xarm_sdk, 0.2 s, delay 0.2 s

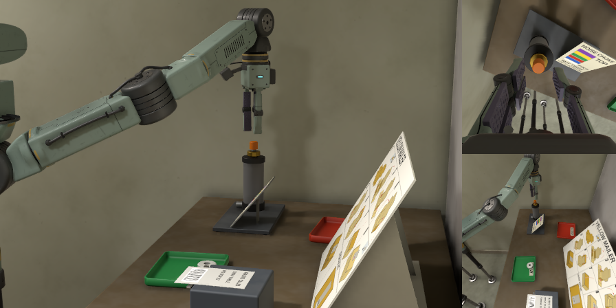R 667 439 1044, 0 0 -100, 52 -85 0, 38. Base. Camera 1170 -1225 1313, -32 93 -19, 95 32 0
arm.set_servo_cartesian([667.2, 439.0, 1044.0, -179.9, -0.1, 31.6])
arm.set_gripper_position(267)
base.move(0.0, 0.0, 0.0)

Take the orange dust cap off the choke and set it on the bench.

arm.set_servo_cartesian([665.0, 438.2, 1011.1, -179.8, -0.1, 31.5])
